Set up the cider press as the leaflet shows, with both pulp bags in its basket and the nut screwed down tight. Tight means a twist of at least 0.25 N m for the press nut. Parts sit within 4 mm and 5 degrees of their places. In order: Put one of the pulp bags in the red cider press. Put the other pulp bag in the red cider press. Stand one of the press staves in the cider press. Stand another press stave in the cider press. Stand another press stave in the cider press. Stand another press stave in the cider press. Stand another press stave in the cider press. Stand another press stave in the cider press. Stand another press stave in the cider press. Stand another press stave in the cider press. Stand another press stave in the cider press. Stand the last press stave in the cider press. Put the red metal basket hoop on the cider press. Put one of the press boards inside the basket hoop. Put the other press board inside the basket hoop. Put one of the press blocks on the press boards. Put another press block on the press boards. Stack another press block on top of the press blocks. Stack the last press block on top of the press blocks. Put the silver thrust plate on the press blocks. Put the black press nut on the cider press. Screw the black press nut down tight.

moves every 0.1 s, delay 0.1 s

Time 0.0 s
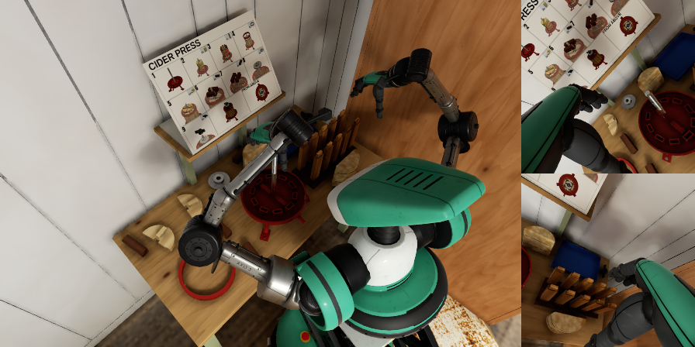C553 R577669448500600500448500586096t515488623i521606624m504606625r487607622l472604602e650682434 L502669398500600499551499414096t515512623i521394624m504394625r487393622l472396602e461669333

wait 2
Ri501500500r500489501l500498501
Ri502500500m501500500r500458494l502476507
Rm502500500r502436467l506446496
Rr503449447l507439468
Ri501500500r502476456l505460455
Rl501489465
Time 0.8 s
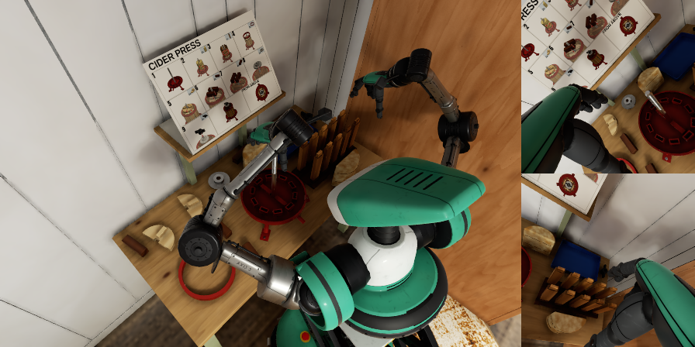C553 R577669448500600500449500586096t515488623i523606624m506606625r490540581l478542587e650682434 L502669398500600499551499414096t515512623i521394624m504394625r487393622l472396602e461669333

Rl500501483
Rr500500498l500501494
Rr500501496l501500497 L495505496501501500500e496502489
L486512490501503501500e490505471
Rr500500498 L475521483502505501500e485513453
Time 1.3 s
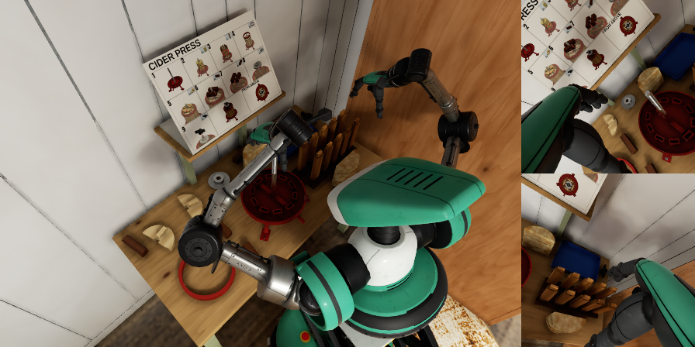C553 R577669449500600500448500586096t515488623i524605624m506606625r490540567l479539560e650682434 L500672396499600500550500413096t515512623i521394624m504394625r487393622l472396602e459670328

Rr500500499 L468527477503506502500e484523445
L464533474504507502500
L462534474504508501500
L462534474504508501500
L462534474504507501500
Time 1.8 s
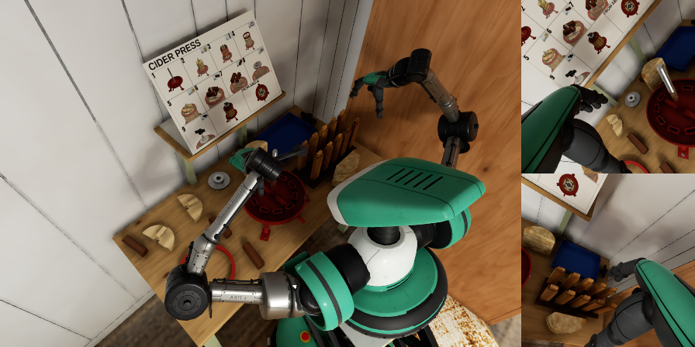C553 R577669449500600500448500586096t515488623i524605624m506606625r490540566l479539560e650682434 L484686385498600506539506408096t515512623i521394624m504394625r487393622l472396602e454687298

L463534473504507502500
L463534473504507502500
L462534473504508501500
L462535474504508501500
L463535474504507501500
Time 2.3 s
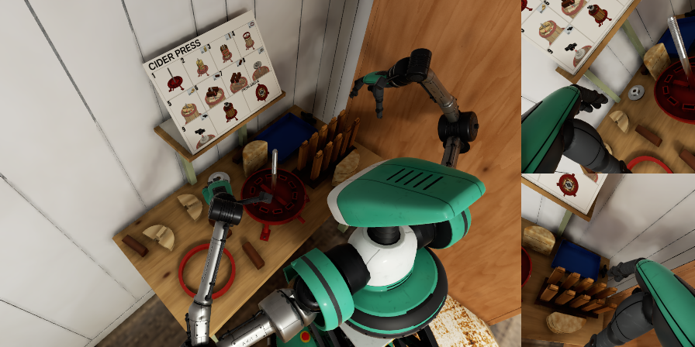C553 R577669448500600500448500586096t515488623i524605624m506606625r490540566l479539560e650682434 L465704372497599513526514404096t515512623i521394624m504394625r487393622l472396602e468700266

L465534475504507501500e534514466
L470530478503506501500e526514477
L476523483503505501500
L485515489
hold
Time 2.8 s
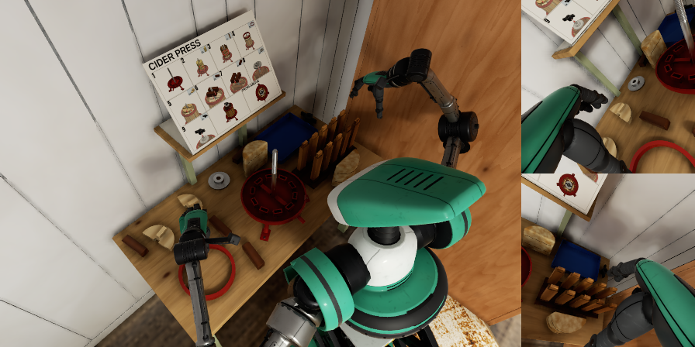C553 R577669448500600500448500586096t515488623i524605624m506606625r490540566l479539560e650682434 L450719362497598520516520403096t515512623i521394624m504394625r487393622l472396602e481705254

hold
hold
hold
hold
R500498499 L500499500
R501493498e500494499 L500493500e503483496
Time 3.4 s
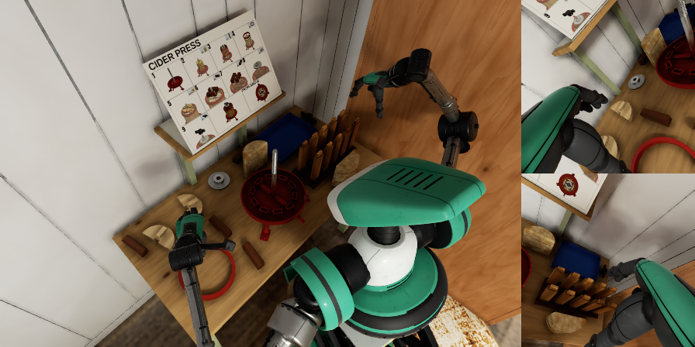C553 R577669449500600500448500586096t515488623i524605624m506606625r490540566l479539560e650682434 L450719361497598520516520403096t515512623i521394624m504394625r487393622l472396602e481705254

R502484498e501487497 L501484499501500500500e506465493
R502475497501500501500e499480496 L501476498e506456492
R502473497e497479497 L501473498501500501500e503459494
R500475498e497478497 L501475499e501460496
R499477501e500477495 L500476501e501461496
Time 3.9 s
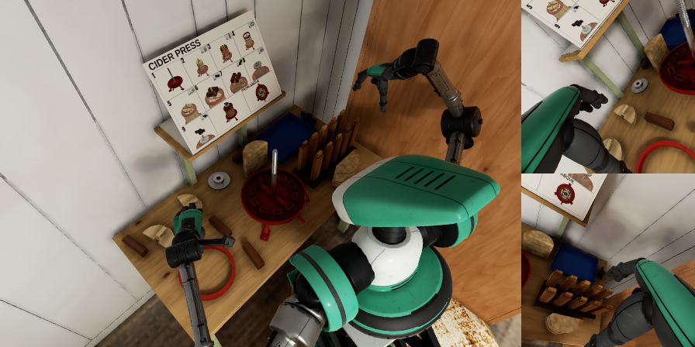C553 R578659447499600501449499586096t515488623i524605624m506606625r490540566l479539560e649673433 L450709360496598521515521403096t515512623i521394624m504394625r487393622l472396602e483686251

R499480502e501479495 L500480501e500465497
R500480502e500480496 L500480500e500467498
R500480501e500479496 L499480500500500500500e500467498
R500482501e501480496 L499482501e499467499
R499487502500500499500e503483496 L500487501500500499500e499467499
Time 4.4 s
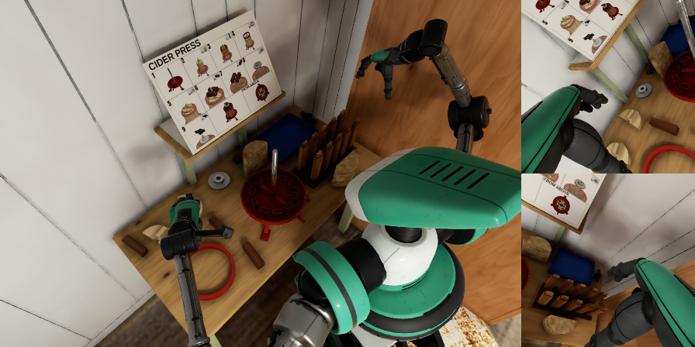C553 R578648448499600500449499586096t515488623i524605624m506606625r490540566l479539560e649662430 L450699361496598520515521403096t515512623i521394624m504394625r487393622l472396602e483669250

R498494502 L500494501e501475499
R499500501
hold
hold
hold
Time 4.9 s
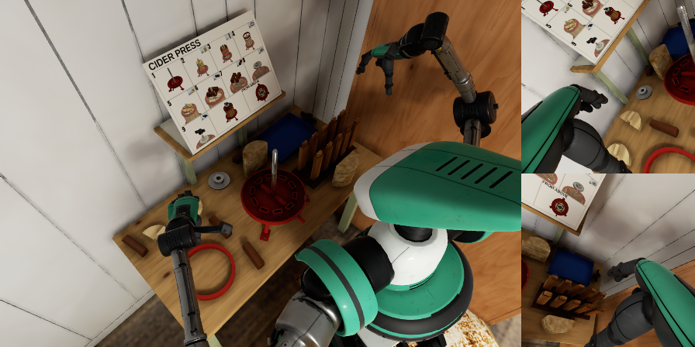C553 R577647449500600500448500586096t515488623i524605624m506606625r490540566l479539560e649659430 L450697361497598520516520403096t515512623i521394624m504394625r487393622l472396602e483663250

L500499499 B500500501
B503496509
B509488525
R500500502499500500500 B517480544
B522475557
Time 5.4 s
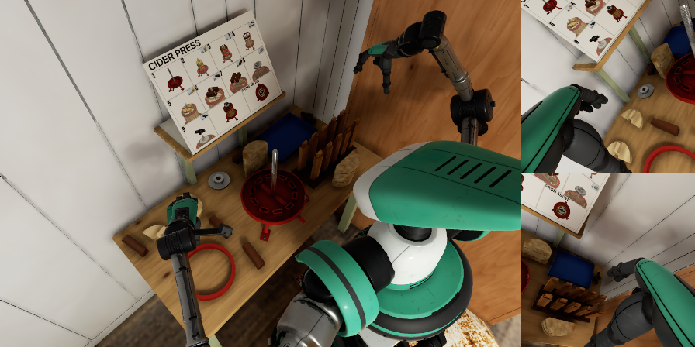C553 R573646450500600501445499583096t515488623i524605624m506606625r490540566l479539560e644659439 L449697357496598521520521404096t515512623i521394624m504394625r487393622l472396602e490663249

L501499505499500500500 B525473562
B524474560
B519478550
B512485534
hold
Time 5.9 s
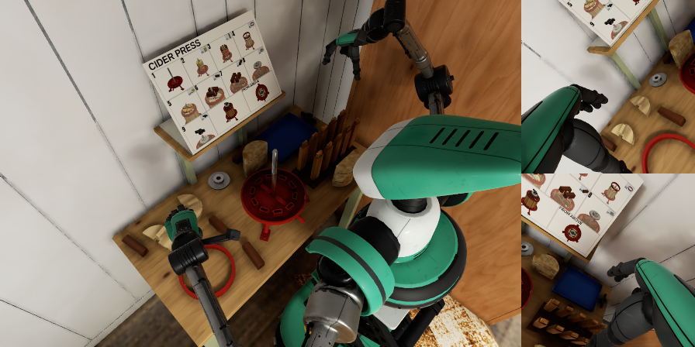C553 R552647465500600499429501570096t515488623i524605624m506606625r490540566l479539560e626659463 L450697348492598518539520410096t515512623i521394624m504394625r487393622l472396602e509663248

hold
hold
hold
hold
R494511501501501499500t500501500i500497501m500499500e504498499
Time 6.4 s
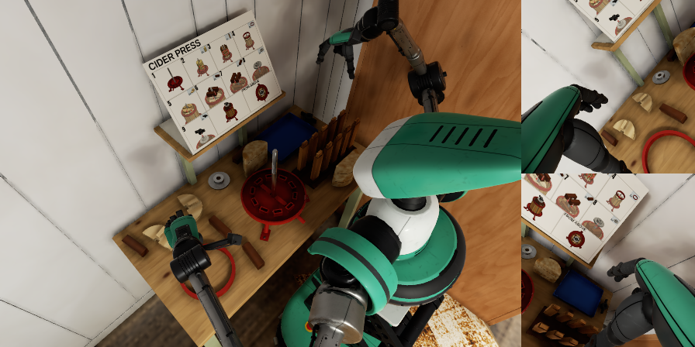C553 R551646464500600500429500570096t515488623i524605624m506606625r490540566l479539560e625659464 L450696347492598519540520410096t515512623i521394624m504394625r487393622l472396602e510663248

R489522498503503498500t500506501i500492501m500493500e507496498
R488533490504508495500t500511501m500488500e509492497
R490540482505512494500t500508501i500495500m500489500e505488496
R492544476505512494500t500506500i500496500m500495500e503487496
R492546473505510495500t500505501m500498500l500500499e500485496
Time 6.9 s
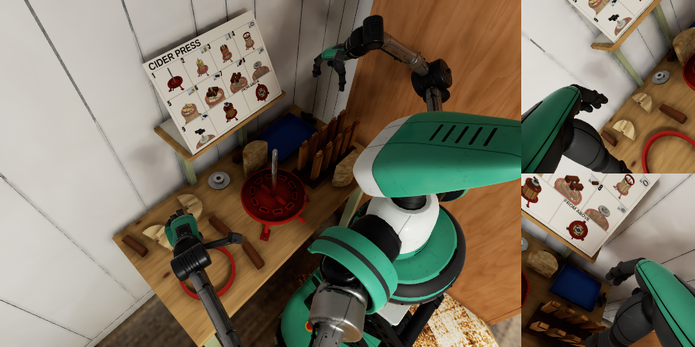C553 R547661459507600506438500578083t515498624i524597625m506594625r490540566l479539560e628655463 L450696347492598518539520410096t515512623i521394624m504394625r487393622l472396602e509663248

R491548474504507497500t500515501i500492501m500494500r500500497l500500498e495490498
R489549478504504499500t500502500i500499500m500499500r500500499l500500499e489499501
R487552487503502499500t500508500i500496500m500496500r500500499l500500499e487508504
R485552496503501500500t500493499i500502499m501502500r500500501l500500501e489514506
R485552507
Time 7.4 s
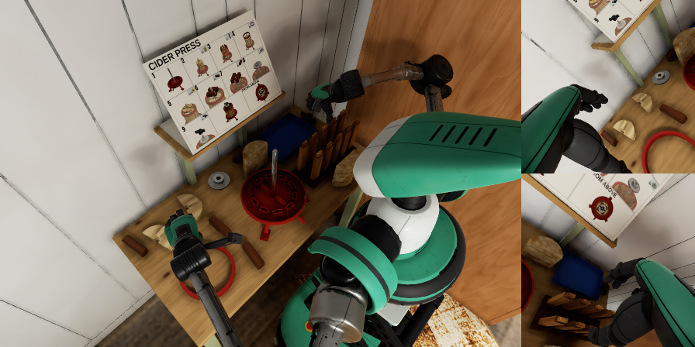C553 R542686450512598512446497584069t515507625i524591626m506591625r490540565l478539558e623655463 L450696347492598518539520410096t515512623i521394624m504394625r487393622l472396602e509663248

R485549516501500501500
R485547525501501501500i500501500
R485544530
R483542533
R480540534501500500500
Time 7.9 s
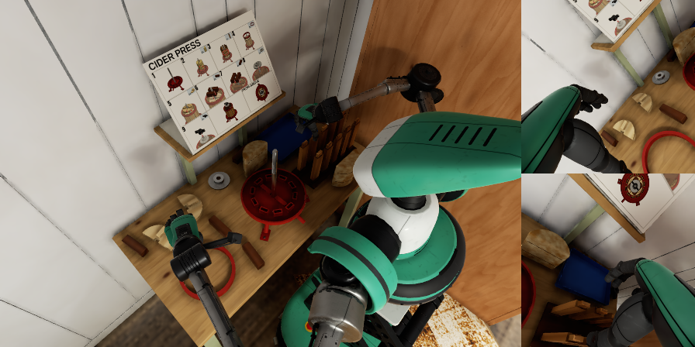C553 R534711460512598513447495584077t515501624i524593625m507593625r490540566l478539559e621665465 L450696347492598518539520410096t515512623i521394624m504394625r487393622l472396602e509663248

R476538533502499500500
R473537532502497500500
R468535528503495499500
R463533524504494499500
R457530518505492498500
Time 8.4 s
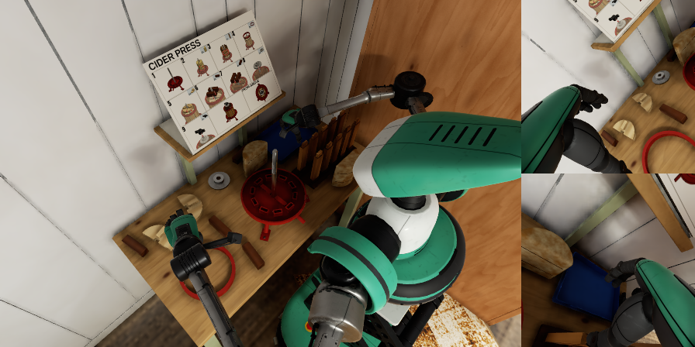C553 R520730475514598517443494582077t515501624i524593625m507593625r490540566l478539559e609672465 L450696347492598518539520410096t515512623i521394624m504394625r487393622l472396602e509663248

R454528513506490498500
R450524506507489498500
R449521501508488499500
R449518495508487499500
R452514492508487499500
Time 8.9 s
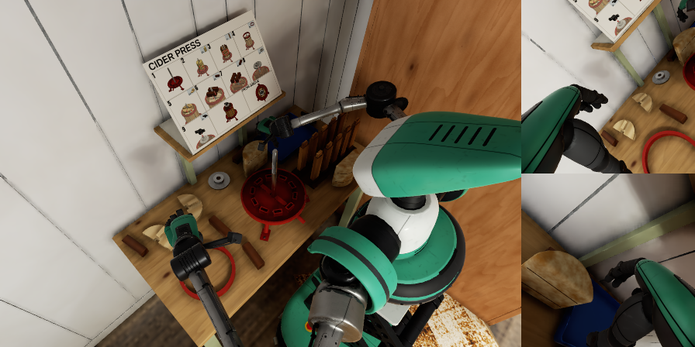C553 R496743480514595529429489569077t515501624i524593625m507593625r490540566l478539559e588679459 L450696347492598518540520410096t515512623i521394624m504394625r487393622l472396602e509663248

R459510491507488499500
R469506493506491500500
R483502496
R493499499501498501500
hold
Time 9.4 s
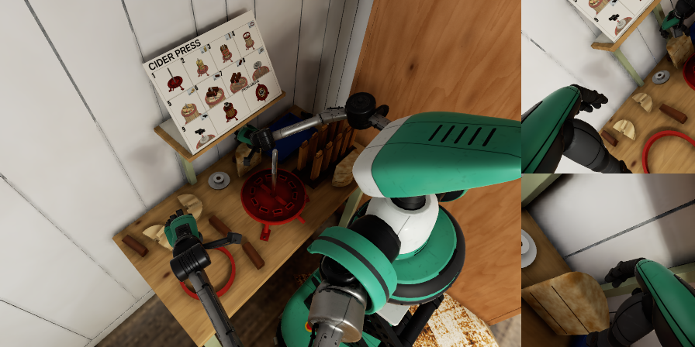C553 R480748476510591539419485557077t515501624i524593625m507593625r490540566l478539559e577681453 L450696347492598518539520410096t515512623i521394624m504394625r487393622l472396602e509663248

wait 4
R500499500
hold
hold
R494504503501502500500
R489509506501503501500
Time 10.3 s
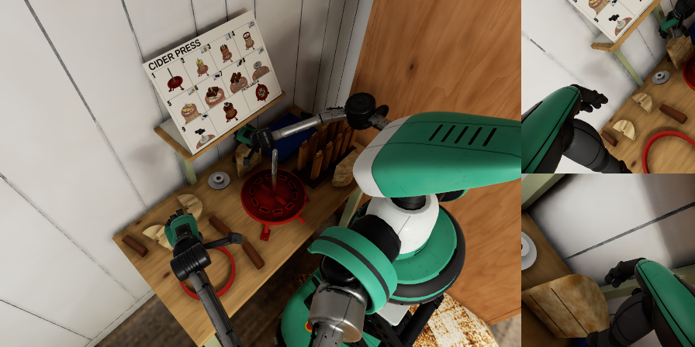C553 R480747476510591539419484556077t515501624i524593625m507593625r490540566l478539559e576682453 L450696347492598518539520410096t515512623i521394624m504394625r487393622l472396602e509663248

R489516505501503501500
R494519503
R498519501
R500517501501500500500
R500510501
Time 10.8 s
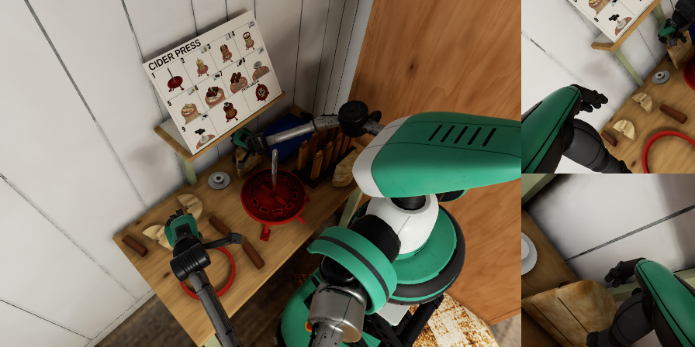C553 R476756478510591540421483559077t515501624i524593625m507593625r490540566l478539559e571687448 L450696347492598518539520410096t515512623i521394624m504394625r487393622l472396602e509663248

hold
hold
hold
Rt500506500i500494500m500495500
hold
Ri500495500m500495500
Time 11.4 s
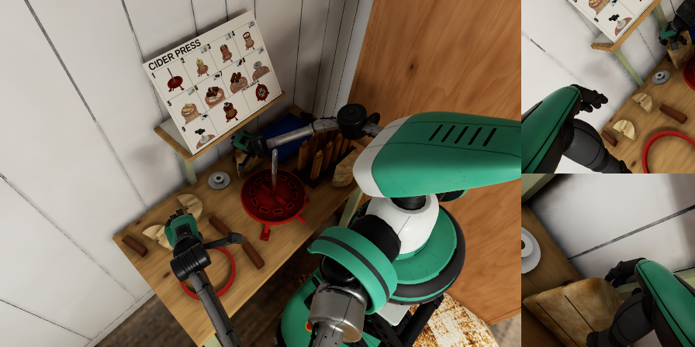C553 R476757478510591541421483559072t515503624i524590625m507590625r490540566l478539559e571688448 L450696347492598518539520410096t515512623i521394624m504394625r487393622l472396602e509663248

Rt500505500i500495500m500495500
Rt500505500i500495500m500495500
Rt500505500i500495500m499500500
Rt500505500i500501500m500501500
Rt500504500i500501500
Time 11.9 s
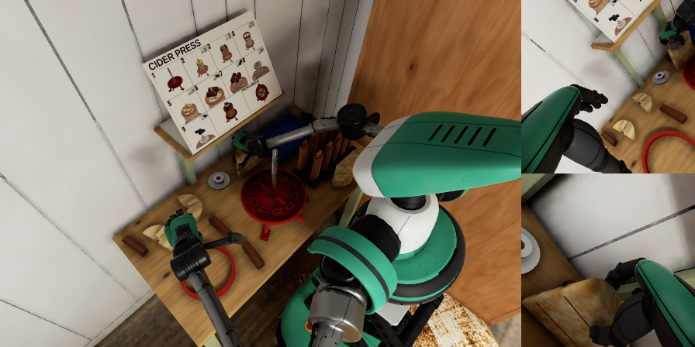C553 R476757479510591541421483559060t515511624i524584625m506586625r490540566l478539559e571688448 L450696347492598518540520410096t515512623i521394624m504394625r487393622l472396602e509663248

Rt500504500
Rt500504500
Rt500504500
hold
Rt500505499i500496500m500496499
Rt501522496i499487500m499488498r500501498l501500498
Rt503537489i498479498m499480496r500500497
Rt504541486i498477497m499478495l501501497
Rt504542485i498476496m500477495r500500497
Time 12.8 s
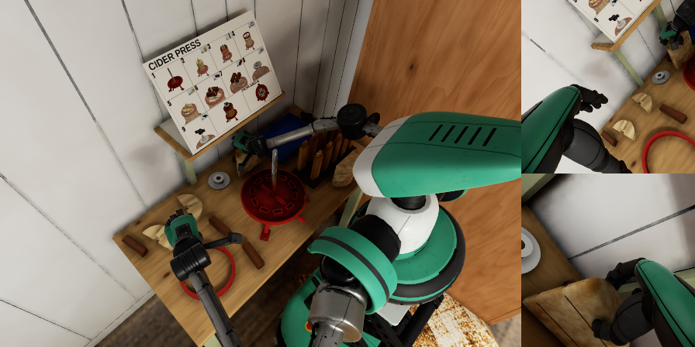C553 R476758478510591540421483559052t515518624i524584626m506585625r490540564l479539558e571688448 L450696347492598518539520410096t515512623i521394624m504394625r487393622l472396602e509663248

Rr500500497l501500498
Rl500500498
Rr500500497l500500498
hold
R501496500r500501497l500501498
R501488500
R503480499500499500500
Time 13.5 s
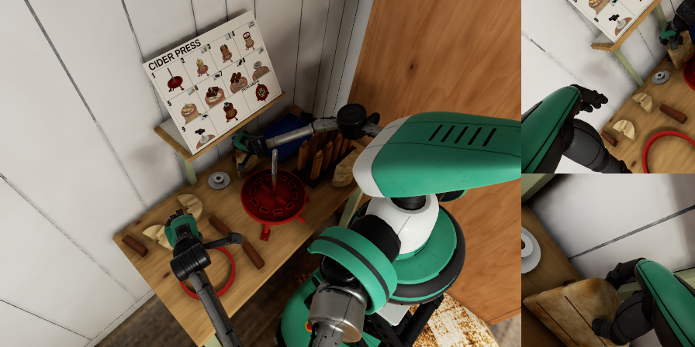C553 R476757478511591540421483559051t516518625i524583625m507585625r490540558l478540553e572687448 L450696347492598518540520410096t515512623i521394624m504394625r487393622l472396602e509663248

R506472496499498500500t503543484r500501498l500501498
R514471495498499500500
R523476498497502501500
R534482504497503501500r499502499
R544485510
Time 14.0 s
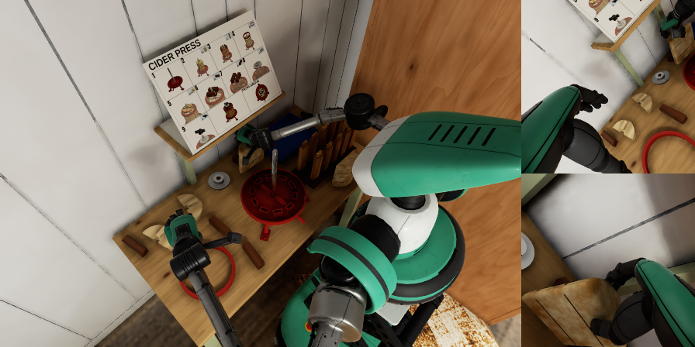C553 R485746478510592537421485560051t517518625i524583625m507584625r490542556l478542551e582680456 L450696347492598518540520410096t515512623i521394624m504394625r487393622l472396602e509663248

R551483513
R554481512500500501500
R551480509500500503500t501543483
R545480505500499504500
R534480500500498505500
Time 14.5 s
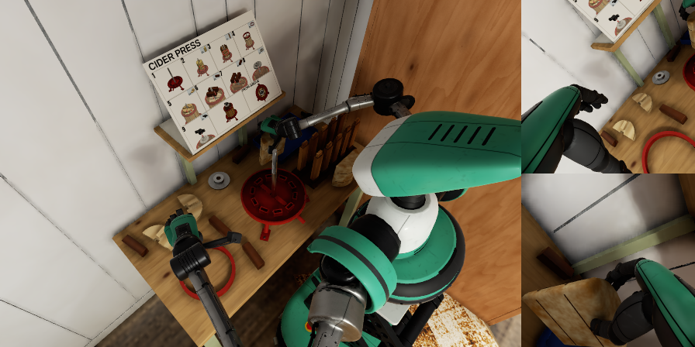C553 R510739483506593537422482560051t516518625i524583625m507584625r490543556l478542551e608675465 L450696347492598518539520410096t515512623i521394624m504394625r487393622l472396602e509663248

R522481494501496506500
R511482484501494506500
R503483474501492506500
R500482463500489505500
R502483453500485502500e510493499
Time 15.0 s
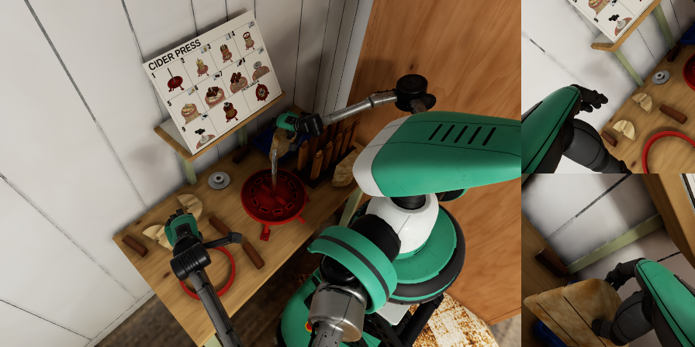C553 R515732476494592538419473552051t516518625i524583625m507584625r490543556l478542551e621673466 L450696348492598518539520410096t515512623i521394624m504394625r487393622l472396602e509663248

R507484447501482499500e511491499
R511486445501481497500e511491499
R513489446502481495500e507493499
R513490446503481493500e502492500
R512492445503482493500e494490500
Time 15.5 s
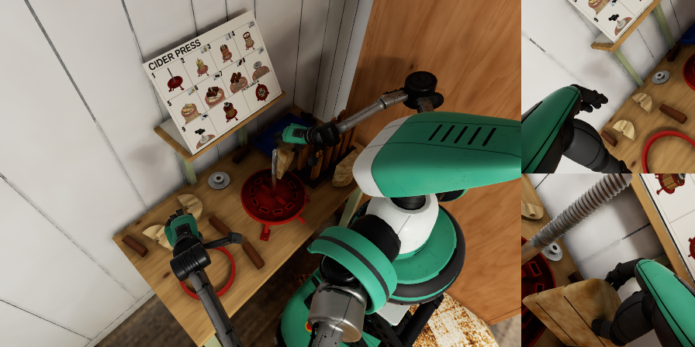C553 R519726450485592537406476523051t516518624i524582625m507584625r490543556l478542551e624669466 L450696347492598518539520410096t515512623i521394624m504394625r487393622l472396602e509663248

R510493444504482494500
R506494444505483495500
R502495445505484495500
R496497446504485496500
R491498445504485498500
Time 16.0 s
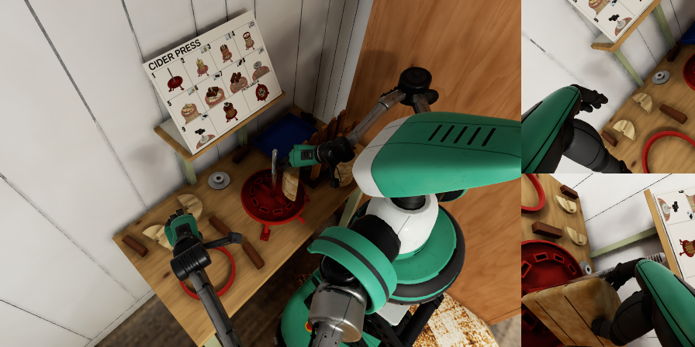C553 R522724422483590539401485492051t516518624i524582625m507584625r490543556l478542551e612665465 L450696347492598518539520410096t515512623i521394624m504394625r487393622l472396602e509663248

R486499446505484499500
R482500450505483500500
R480500460505483502500
R481501473504482503500
R482502488503482503500
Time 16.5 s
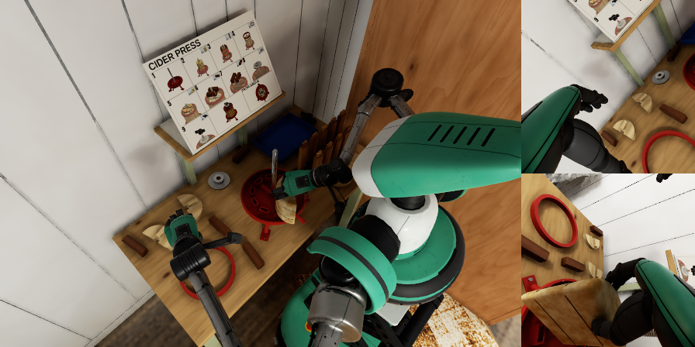C553 R514725398472587540408487464051t516518624i524583625m507584626r490543556l478542551e591665460 L450696347492598518540520410096t515512623i521394624m504394625r487393622l472396602e509663248

R483502501503481503500
R485502511503481504500
R487502520502481504500
R489503528502481504500e530491507
R491502534502481504500e530485505
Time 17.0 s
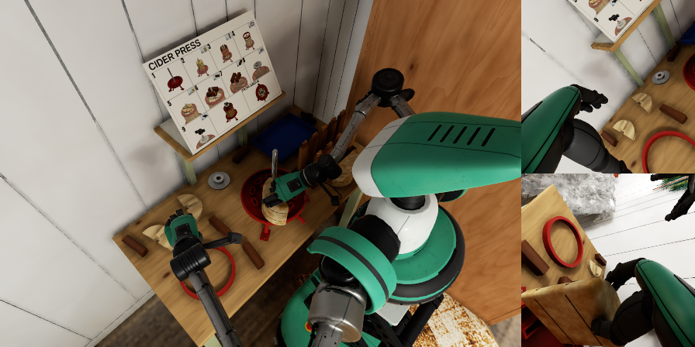C553 R505727401456584532425485435051t516518624i524583625m507584626r490543556l478542551e599664463 L450696347492598518539520410096t515512623i521394624m504394625r487393622l472396602e509663248

R494501534502483504500t501543483e523481501
R496500530501487503500
R498498521500491502500
R500498510500496501500
hold
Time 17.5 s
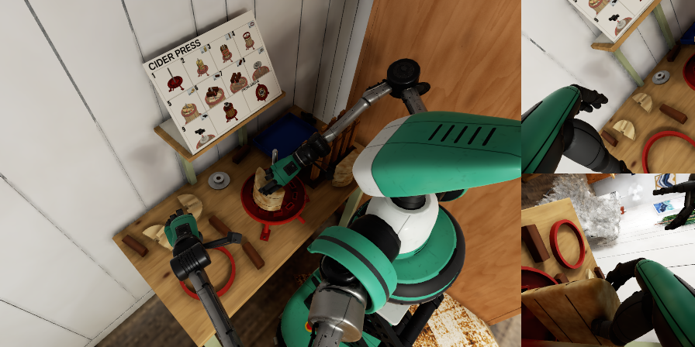C553 R502729414445581522444484419051t516518624i524582625m507584626r490543556l478542551e606656463 L450696347492598518540520410096t515512623i521394624m504394625r487393622l472396602e509663248

hold
hold
hold
hold
R501497499
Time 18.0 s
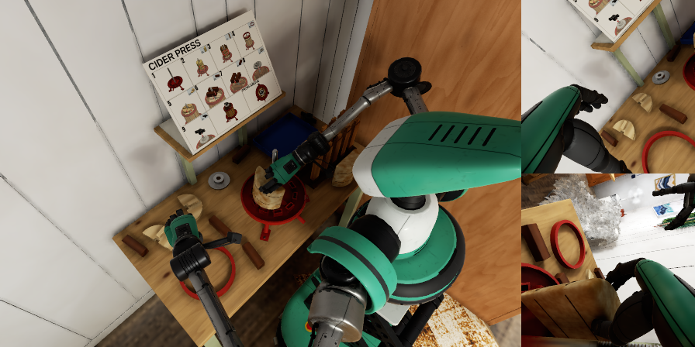C553 R502729415445581522444484419051t516518624i524582625m507584626r490543556l478542551e606656463 L450696347492598518539520410096t515512623i521394624m504394625r487393622l472396602e509663248

hold
R502497499
hold
hold
R504502503500501498500
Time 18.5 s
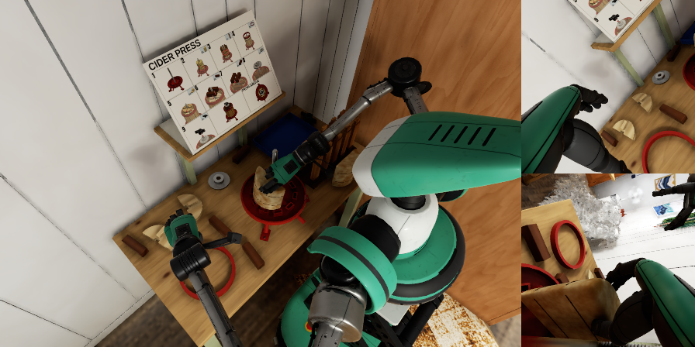C553 R502729414445581522444484419051t516518624i524582625m507584626r490543556l478542551e606656463 L450696347492598518539520410096t515512623i521394624m504394625r487393622l472396602e509663248

R506506506500503496500
R505504505500503496500
hold
R502500499t501543484
hold
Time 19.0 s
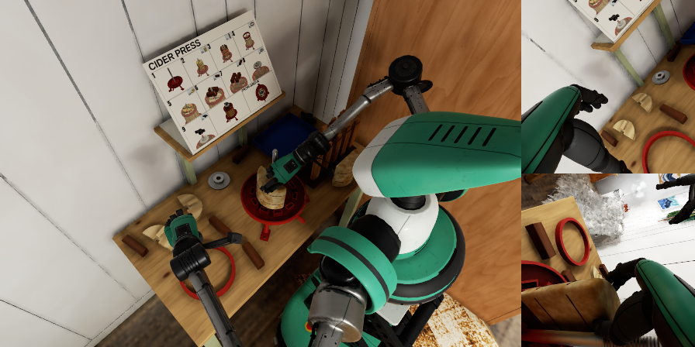C553 R503731416450583523440486421051t515518624i524583625m507584626r490543556l478542551e606654462 L450696347492598518540520410096t515512623i521394624m504394625r487393622l472396602e509663248

hold
R501498501503499502500
R501498503506499504500
hold
hold
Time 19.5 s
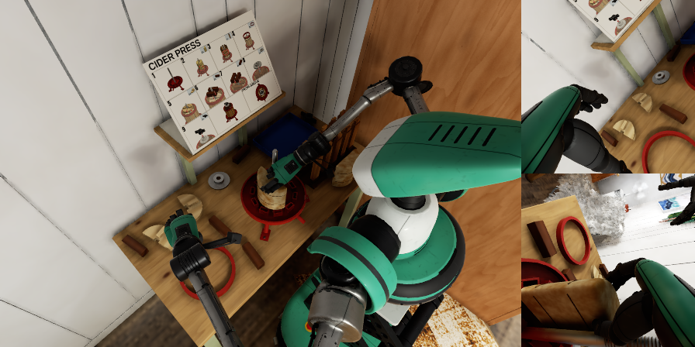C553 R504731417447581526441488420051t516518624i524583625m507584626r490543556l478542551e607656463 L450696347492598518540520410096t515512623i521394624m504394625r487393622l472396602e509663248

hold
R501498500
hold
R500498502500499501500
R498497504500498501500
R497497506499497502500
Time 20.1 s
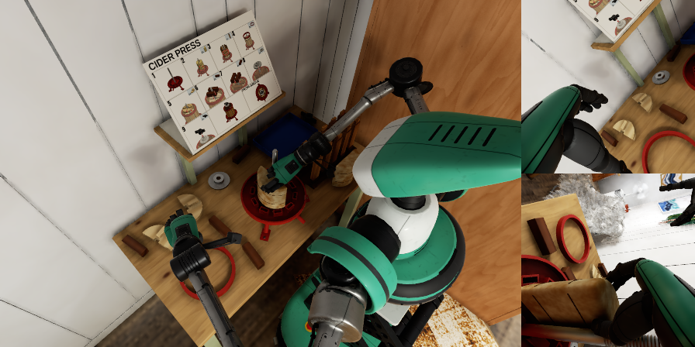C553 R503731417447581525443487419051t517518624i524583625m507584626r490543556l478542551e607655463 L450696347492598518539520410096t515512623i521394624m504394625r487393622l472396602e509663248

R497497507500497502500t499542484i498477496
R501498500501501500500
R501499499
hold
hold
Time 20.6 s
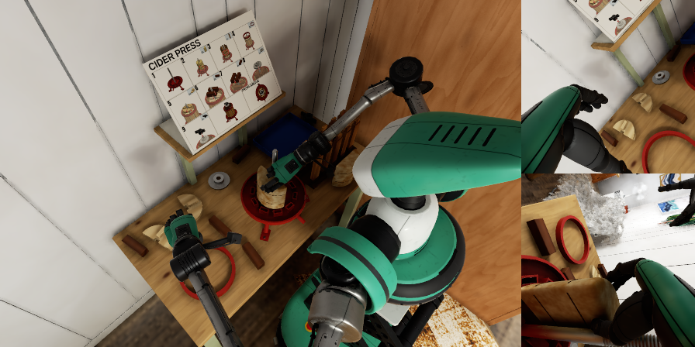C553 R503730417447581525442487419051t517518624i524583625m507584626r490543556l478542551e607655463 L450696347492598518539520410096t515512623i521394624m504394625r487393622l472396602e509663248

hold
hold
R501495500t498542484
R501493500
R500493500
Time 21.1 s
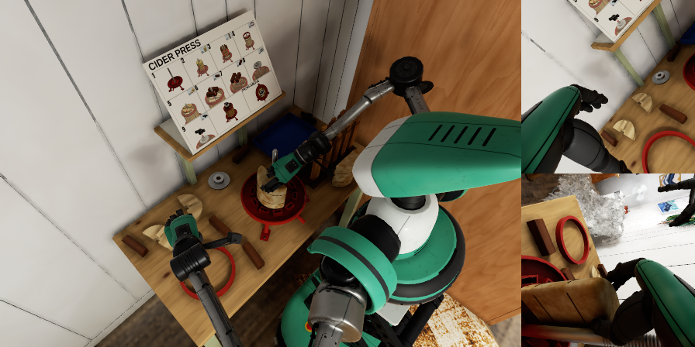C553 R504730417447581525442487419051t517518624i524583625m507584626r490543556l478542551e608654463 L450696347492598518539520410096t515512623i521394624m504394625r487393622l472396602e509663248

hold
hold
hold
R497498504498497497500
R493498508495496494500
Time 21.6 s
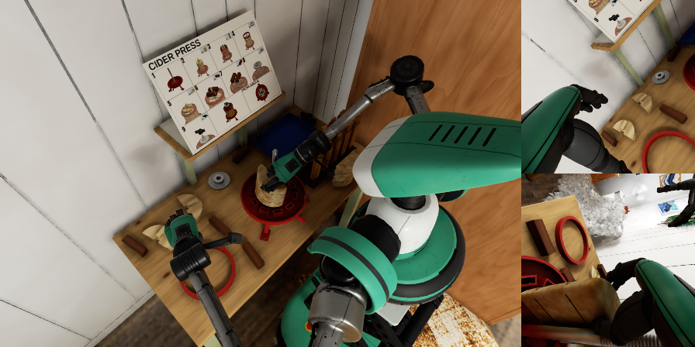C553 R503730417449583521444487418051t517518624i524583625m507585626r490543556l478542551e606651461 L450696347492598518539520410096t515512623i521394624m504394625r487393622l472396602e509663248

R493497509
R495498508499499499500t496542484
hold
hold
R496500509502498499500t493541484i498476496
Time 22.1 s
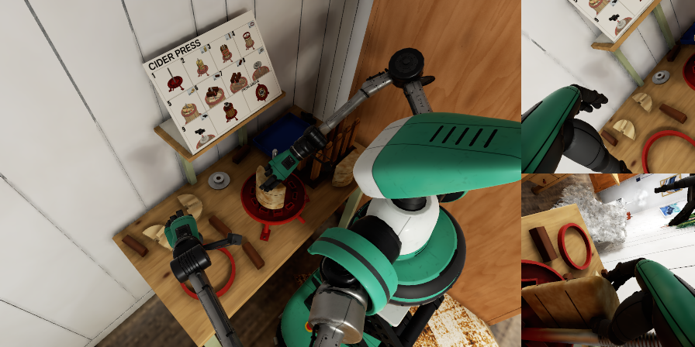C553 R502729418451585518445486418050t520519624i524584625m507585626r490543556l478542551e602644457 L450696347492598519539520410096t515512623i521394624m504394625r487393622l472396602e509663248

R494501513502496498500e484481485
R494500514502496498500t500541484e487484487
Re494494494
hold
hold
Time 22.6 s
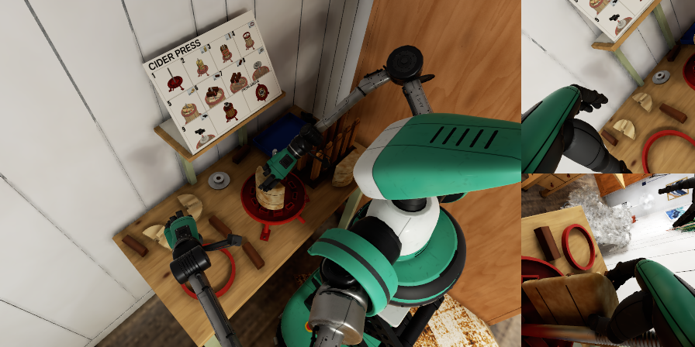C553 R501729419452586518448489415050t525521624i525586625m507586626r490543556l478542551e598639454 L450696346492598519540520410096t515512623i521394624m504394625r487393622l472396602e509663248

hold
R498501512502496501500
R498501513504494501500e494492493
R498503513503495501500e493495494
R497506512e495500498
